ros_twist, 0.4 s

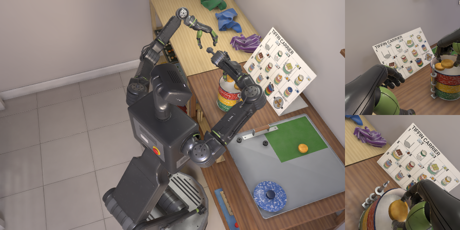R 534 57 1018, -1 -1 -100, 99 -17 -1, 27, tips 15 17 124, 15 74 126, 6 44 65, -10 42 57, -22 42 52. L 587 280 1069, -14 -44 -89, -77 62 -18, 60, tips 15 -9 125, 21 -85 125, 4 -84 125, -12 -85 122, -27 -87 109. Base. Camera -470 -662 2286, 38 47 -80, 74 -67 -4

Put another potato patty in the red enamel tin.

right_twist: {linear: {x: 0.001, y: 0.015, z: -0.093}, angular: {x: 0.00, y: 0.00, z: 0.00}}
right_gripper: {position: 0.012}
right_thumb: {thumb_x: 0.000, thumb_y: 0.000, thumb_z: 0.000}
right_index: {index_x: 0.000, index_y: 0.000, index_z: 0.000}
right_middle: {middle_x: 0.000, middle_y: 0.000, middle_z: 0.000}
right_ring: {ring_x: 0.000, ring_y: 0.000, ring_z: 0.000}
right_little: {little_x: 0.000, little_y: 0.000, little_z: 0.000}
left_twist: {linear: {x: 0.000, y: 0.000, z: 0.000}, angular: {x: 0.00, y: 0.00, z: 0.00}}
left_gripper: {position: 0.060}
left_thumb: {thumb_x: 0.000, thumb_y: 0.000, thumb_z: 0.000}
left_index: {index_x: 0.000, index_y: 0.000, index_z: 0.000}
left_middle: {middle_x: 0.000, middle_y: 0.000, middle_z: 0.000}
left_ring: {ring_x: 0.000, ring_y: 0.000, ring_z: 0.000}
left_little: {little_x: 0.000, little_y: 0.000, little_z: 0.000}
cmd_vel: {linear: {x: 0.000, y: 0.000}, angular: {z: 0.000}}
